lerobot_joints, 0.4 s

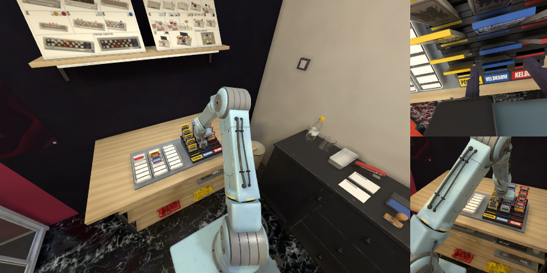R joints 25 43 17 100 -27 25 -3, 639 -126 119, 32 -1 -95, 1 -100 1, 72. Torso joints 583. Base. Camera 15 146 739, 67 -35 -65, -46 -89 0
{"j1.pos": 25.2, "j2.pos": 43.1, "j3.pos": 17.1, "j4.pos": 99.5, "j5.pos": -26.7, "j6.pos": 24.7, "j7.pos": -3.1, "grip.pos": 100, "t1.pos": 583.1, "forward.pos": 0.0, "left.pos": 0.0, "turn_left.pos": 0.0}

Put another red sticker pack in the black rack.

{"j1.pos": 18.5, "j2.pos": 36.4, "j3.pos": 16.4, "j4.pos": 102.7, "j5.pos": -25.9, "j6.pos": 29.6, "j7.pos": 0.8, "grip.pos": 100, "t1.pos": 583.0, "forward.pos": 0.0, "left.pos": 0.2, "turn_left.pos": 0.0}
